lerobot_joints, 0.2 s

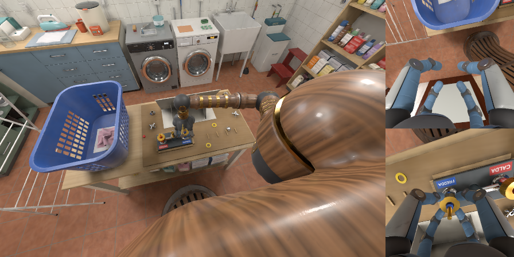R joints 60 63 -106 125 59 -94 53, 500 -188 904, 0 0 -100, 96 26 0, 45, tips 0 -32 179, 32 0 179, 1 32 178, -32 1 179. L joints 102 101 -65 131 115 -101 144, 385 480 1306, 0 0 -100, 34 -94 0, 60, tips 0 40 178, 40 0 178, 0 -40 179, -40 0 178. Torso joints 419. Base. Head -28 58. Camera 95 -30 1649, 46 -25 -85, -47 -88 0
{"right_j1.pos": 60.0, "right_j2.pos": 62.6, "right_j3.pos": -105.9, "right_j4.pos": 125.3, "right_j5.pos": 59.0, "right_j6.pos": -93.7, "right_j7.pos": 52.8, "right_grip.pos": 23, "right_thumb_x.pos": 0.0, "right_thumb_y.pos": -31.8, "right_thumb_z.pos": 178.8, "right_index_x.pos": 32.3, "right_index_y.pos": 0.3, "right_index_z.pos": 178.8, "right_middle_x.pos": 0.8, "right_middle_y.pos": 32.3, "right_middle_z.pos": 178.1, "right_ring_x.pos": -31.9, "right_ring_y.pos": 0.8, "right_ring_z.pos": 178.6, "left_j1.pos": 101.7, "left_j2.pos": 100.6, "left_j3.pos": -65.2, "left_j4.pos": 131.5, "left_j5.pos": 114.8, "left_j6.pos": -100.5, "left_j7.pos": 144.3, "left_grip.pos": 31, "left_thumb_x.pos": 0.0, "left_thumb_y.pos": 39.9, "left_thumb_z.pos": 178.5, "left_index_x.pos": 39.7, "left_index_y.pos": 0.0, "left_index_z.pos": 178.4, "left_middle_x.pos": 0.0, "left_middle_y.pos": -39.5, "left_middle_z.pos": 178.6, "left_ring_x.pos": -39.7, "left_ring_y.pos": 0.0, "left_ring_z.pos": 178.4, "t1.pos": 419.4, "forward.pos": 0.0, "left.pos": 0.0, "turn_left.pos": 0.0, "pan.pos": -28.0, "tilt.pos": 58.2}

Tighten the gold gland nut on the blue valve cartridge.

{"right_j1.pos": 61.6, "right_j2.pos": 57.2, "right_j3.pos": -103.6, "right_j4.pos": 125.3, "right_j5.pos": 55.7, "right_j6.pos": -98.6, "right_j7.pos": 75.2, "right_grip.pos": 15, "right_thumb_x.pos": 0.0, "right_thumb_y.pos": -19.8, "right_thumb_z.pos": 173.7, "right_index_x.pos": 14.3, "right_index_y.pos": -0.1, "right_index_z.pos": 170.9, "right_middle_x.pos": 0.4, "right_middle_y.pos": 16.1, "right_middle_z.pos": 170.8, "right_ring_x.pos": -13.6, "right_ring_y.pos": -0.4, "right_ring_z.pos": 170.1, "left_j1.pos": 101.7, "left_j2.pos": 100.6, "left_j3.pos": -65.3, "left_j4.pos": 131.6, "left_j5.pos": 114.7, "left_j6.pos": -100.5, "left_j7.pos": 144.3, "left_grip.pos": 31, "left_thumb_x.pos": 0.0, "left_thumb_y.pos": 40.1, "left_thumb_z.pos": 178.5, "left_index_x.pos": 40.1, "left_index_y.pos": 0.0, "left_index_z.pos": 178.5, "left_middle_x.pos": 0.0, "left_middle_y.pos": -40.1, "left_middle_z.pos": 178.4, "left_ring_x.pos": -40.1, "left_ring_y.pos": 0.0, "left_ring_z.pos": 178.5, "t1.pos": 420.4, "forward.pos": -0.1, "left.pos": -0.1, "turn_left.pos": 0.0, "pan.pos": -28.0, "tilt.pos": 58.2}
